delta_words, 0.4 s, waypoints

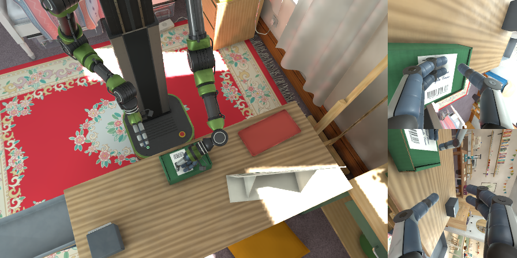R -202 1161 471, 37 35 -86, 14 -94 -32, 50, tips 0 -34 145, 12 33 147, -12 33 147. L -40 1249 385, -49 82 -30, -76 -57 -32, 19, tips 0 19 146, 12 -18 147, -12 -17 146. Base. Camera 2198, 1 91 42, 100 -1 0

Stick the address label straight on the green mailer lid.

R right 0 open 1t500500500i500500500m500500500 L right 1 up 6 away 1 tipaway 0 open 10t500500500i500499500m500482504 B500500500
